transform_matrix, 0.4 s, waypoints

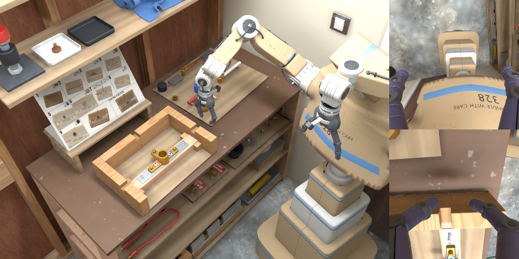R 365 -483 130, 0 0 -100, -12 99 0, 43, tips 0 -30 146, 0 29 146. L 279 43 395, 0 0 -100, 0 -100 0, 126, tips 0 75 146, 0 -74 147. Base. Camera 1091 563 1446, -36 -57 -74, -82 57 -4
right matrix: -0.993 -0.119 0.000 0.365 -0.119 0.993 0.000 -0.483 0.000 0.000 -1.000 0.130; gripper: 0.043; thumb: 0.000 -0.030 0.146; index: 0.000 0.029 0.146
left matrix: 1.000 0.000 0.000 0.279 0.000 -1.000 0.003 0.043 0.000 -0.003 -1.000 0.395; gripper: 0.126; thumb: 0.000 0.075 0.146; index: 0.000 -0.074 0.147
base: 0.000 0.000 0.000

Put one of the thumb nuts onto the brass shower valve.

right matrix: -0.993 -0.120 -0.002 0.367 -0.120 0.993 -0.001 -0.481 0.002 -0.001 -1.000 0.129; index: 0.000 0.030 0.146
left matrix: 1.000 0.000 -0.002 0.281 0.000 -1.000 0.002 0.045 -0.002 -0.002 -1.000 0.395
base: -0.016 -0.005 0.007
